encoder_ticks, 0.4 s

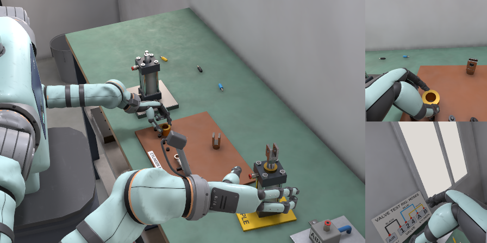R joints -26 77 43 129 70 -52 124, 410 -419 491, 72 57 -39, 63 -77 4, 81, tips 13 -10 103, 18 89 104, 3 90 105. L joints -14 26 -5 103 31 -40 68, 393 306 43, 37 -51 -77, -81 -59 0, 17, tips 12 -18 104, 13 -59 106, 6 -37 56. Torso joints 425. Base. Camera 161 -938 1066, 18 76 -62, 97 -25 -3
1754,2928,2535,3520,2844,1457,3458,81,13,-10,103,18,89,104,3,90,105,1886,2338,1989,3225,2404,1595,2819,17,12,-18,104,13,-59,106,6,-37,56,425,0,0,2048

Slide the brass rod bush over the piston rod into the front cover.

1754,2928,2534,3520,2843,1456,3460,81,13,-10,103,18,89,104,3,90,105,1876,2405,2033,3334,2498,1483,2867,2,15,-35,100,15,-42,101,6,-38,53,425,0,0,2048
